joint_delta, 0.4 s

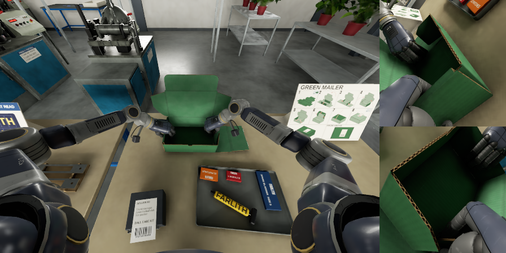R joints 39 67 -86 74 86 -63 -64, 546 -125 798, 21 -14 -97, 0 99 -15, 0, tips 15 36 125, 20 48 125, 4 48 123, -12 50 120, -27 48 108. L joints 46 79 -106 79 121 -45 -78, 514 127 804, 17 -7 -98, -2 100 -7, 10, tips 16 -36 121, 21 -60 124, 5 -62 123, -12 -62 121, -28 -63 109. Torso joints 520. Base. Head 0 50. Camera 106 2 1377, 64 0 -76, 0 -100 0

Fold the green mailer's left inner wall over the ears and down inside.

R496492492485497501488501t504534484i499482492m500497498r500501500l501500500 L457540462509453528589502t500500500i500499500m500498500r500498500l500497500 T499 B500500500
